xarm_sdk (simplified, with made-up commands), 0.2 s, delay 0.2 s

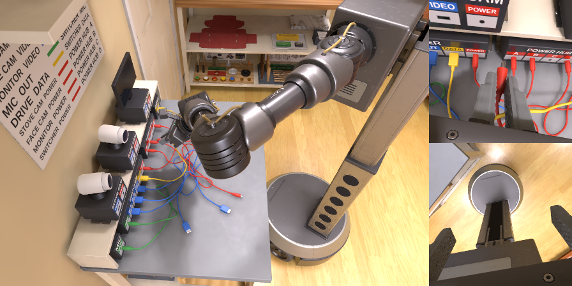R 293 -119 512, 0 0 -100, 0 -100 0, 110. L 474 523 163, 62 27 -74, 40 -92 0, 11. Base. Camera -54 916 924, 39 -50 -78, -80 -60 -1
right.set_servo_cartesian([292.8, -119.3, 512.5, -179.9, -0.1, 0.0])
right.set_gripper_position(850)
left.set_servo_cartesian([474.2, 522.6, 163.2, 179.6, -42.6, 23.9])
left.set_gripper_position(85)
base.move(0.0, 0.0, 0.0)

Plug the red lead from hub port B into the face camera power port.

right.set_servo_cartesian([293.3, -119.4, 512.3, -179.9, 0.0, 0.0])
left.set_servo_cartesian([502.7, 567.6, 151.7, 180.5, -42.4, 32.7])
left.set_gripper_position(0)
